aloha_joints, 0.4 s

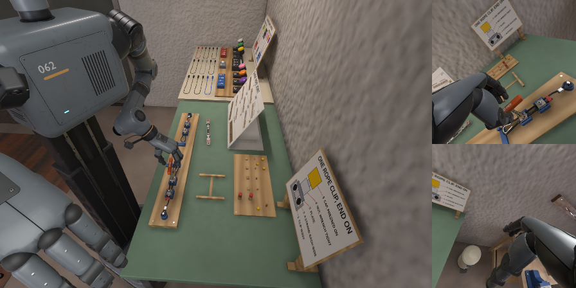R joints 26 51 8 138 55 -115 40, 476 -284 532, 0 0 -100, 100 0 0, 96, tips 17 -13 122, 29 106 123, 6 107 125, -18 107 121. L joints -27 42 -64 132 -44 -82 92, 241 127 149, 0 0 -100, -92 -39 0, 29, tips 17 -24 124, 26 -69 124, 6 -69 125, -13 -40 66. Torso joints 863. Base. Camera 671 -299 794, -34 65 -68, 88 47 2
[-0.463, 0.734, -1.124, 2.302, -0.763, -1.439, 1.609, 0.30, 0.017, -0.024, 0.124, 0.026, -0.069, 0.124, 0.006, -0.069, 0.125, -0.013, -0.040, 0.066, 0.461, 0.889, 0.132, 2.403, 0.962, -2.004, 0.702, 1.00, 0.017, -0.013, 0.122, 0.029, 0.106, 0.123, 0.006, 0.107, 0.125, -0.018, 0.107, 0.121, 0.863, 0.000, 0.000, 0.000]

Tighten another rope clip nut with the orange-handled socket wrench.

[-0.463, 0.696, -1.121, 2.246, -0.776, -1.447, 1.640, 0.30, 0.017, -0.024, 0.124, 0.025, -0.070, 0.125, 0.006, -0.070, 0.125, -0.013, -0.040, 0.066, 0.458, 0.889, 0.136, 2.404, 0.962, -2.003, 0.699, 1.00, 0.017, -0.013, 0.122, 0.029, 0.106, 0.124, 0.006, 0.107, 0.125, -0.018, 0.107, 0.121, 0.863, 0.000, 0.000, 0.000]
